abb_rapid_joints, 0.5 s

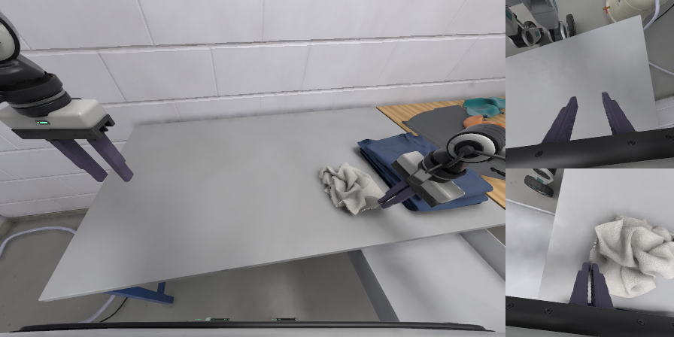R joints 83 80 -93 108 -96 75 -77, 420 -413 866, 10 3 -99, 96 27 10, 6. L joints 114 67 -98 113 104 -99 47, 394 316 1032, 0 0 -100, -1 100 0, 50. Torso joints 359. Base. Head 0 48. Camera 149 0 1326, 67 0 -74, 0 -100 0
T_ROB_R: MoveAbsJ [82.8,79.7,-93.0,107.7,-95.7,75.1,-77.4], vmax, fine, tool0;
T_ROB_R: g_MoveTo 6.1;
T_ROB_L: MoveAbsJ [114.3,66.9,-98.4,113.2,104.4,-99.2,47.1], vmax, fine, tool0;
T_ROB_L: g_MoveTo 49.6;
Set_torso [358.6];
Set_base [0.0,0.0,0.0];
Set_head [-0.1,48.1];

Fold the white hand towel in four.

T_ROB_R: MoveAbsJ [89.9,80.5,-84.6,110.9,-90.5,84.9,-76.0], vmax, fine, tool0;
T_ROB_R: g_MoveTo 5.5;
T_ROB_L: MoveAbsJ [114.3,66.9,-98.4,113.3,104.4,-99.2,47.1], vmax, fine, tool0;
Set_base [0.1,0.0,0.0];
Set_head [0.1,48.0];
